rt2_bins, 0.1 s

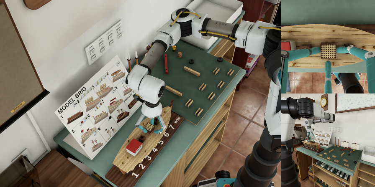R 503 -77 962, 4 -5 -100, -90 -43 -2, 36, tips 0 -26 199, 22 14 199, -19 11 198. Base. Camera 458 686 2112, 7 -64 -76, -100 -4 -6

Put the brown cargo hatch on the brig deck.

0 128 128 126 128 128 128 227 128 128 128 128 128 128 128 128 128 128 128 128
